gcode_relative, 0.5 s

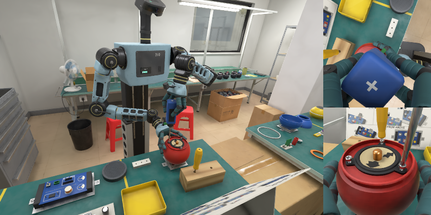R 431 -56 100, 95 0 -31, 0 -100 -1, 112, tips 19 -65 130, 19 68 129, -19 72 128, -19 -71 128. L 421 -81 292, 6 -28 -96, -99 -11 -3, 30, tips 19 21 129, 19 -24 130, -19 -15 128, -19 12 127. Base. Camera 897 -499 614, -72 54 -43, 58 81 4

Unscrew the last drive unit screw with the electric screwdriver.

T1 G91 G1 X0.5 Y-0.1 Z-0.2
T1 M100 (thumb) 0.2 -23.1 -13.6
T1 M100 (index) 0.0 19.8 -11.9
T1 M100 (middle) 0.0 16.4 -9.8
T1 M100 (ring) 0.0 -18.7 -10.8
T2 G91 G1 X2.4 Y7.0 Z17.3 A0.1 B0.2 C1.2 S14.8
